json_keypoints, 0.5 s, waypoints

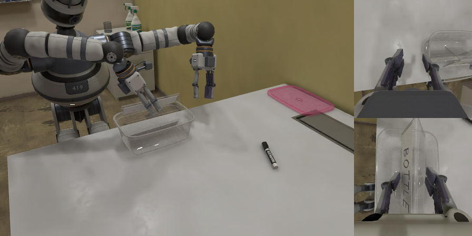R 430 199 141, 8 47 -88, 99 5 11, 61. L 422 411 141, 34 -20 -92, 4 -97 23, 46. Camera 1282 -107 625, -78 37 -51, 43 90 0
{"right": {"points": [420.4, 142.6, 246.9, 389.5, 196.7, 136.6, 469.6, 201.1, 145.9]}, "left": {"points": [380.3, 435.8, 251.4, 422.8, 379.0, 149.1, 420.4, 443.5, 133.8]}}

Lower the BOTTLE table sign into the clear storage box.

{"right": {"points": [412.2, 151.9, 234.4, 384.6, 206.2, 125.0, 455.5, 211.3, 133.0]}, "left": {"points": [380.3, 435.7, 251.5, 422.9, 378.8, 149.2, 420.4, 443.4, 133.9]}}
